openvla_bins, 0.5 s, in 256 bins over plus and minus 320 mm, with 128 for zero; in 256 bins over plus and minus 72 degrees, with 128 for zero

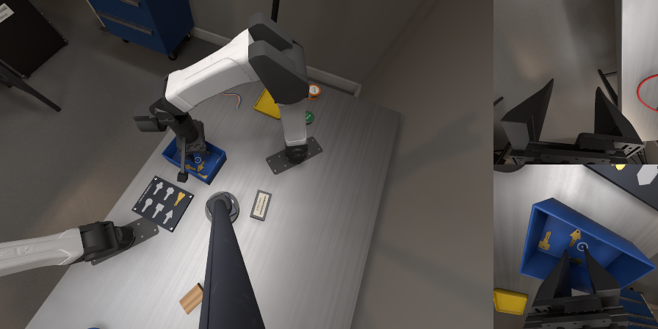R -156 -17 625, 2 31 95, -99 16 -3, 28. L -665 314 428, 0 31 95, 60 76 -24, 75. Camera 619, 0 -36 -93

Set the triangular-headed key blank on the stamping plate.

130 127 127 123 140 166 95 128 128 128 128 128 128 255
